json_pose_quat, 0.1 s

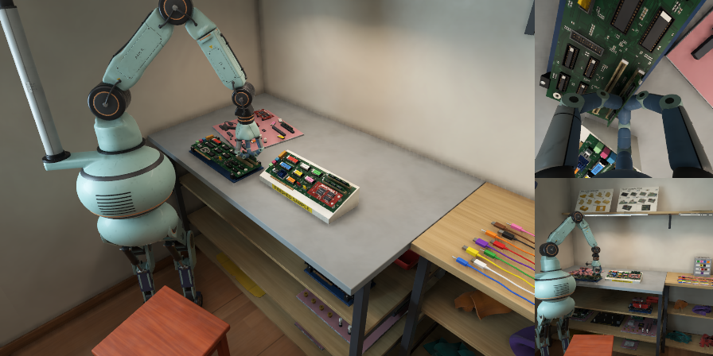R 2 -447 41, 0 0 -100, 59 -81 0, 2, tips 0 -11 132, 6 5 133, -6 5 132. Base. Camera -1304 -469 805, 83 -2 -55, -7 -100 -6
{"arm": {"position": [0.002, -0.447, 0.041], "rotation": [0.001, -0.951, -0.310, -0.001], "gripper": 0.002, "thumb": [0.000, -0.011, 0.132], "index": [0.006, 0.005, 0.133], "middle": [-0.006, 0.005, 0.132]}, "base": [0.000, 0.000, 0.000]}

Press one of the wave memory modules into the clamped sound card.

{"arm": {"position": [0.002, -0.447, 0.039], "rotation": [0.000, -0.951, -0.310, -0.001], "gripper": 0.000, "thumb": [0.000, -0.008, 0.130], "index": [0.001, 0.001, 0.129], "middle": [-0.001, 0.001, 0.128]}}
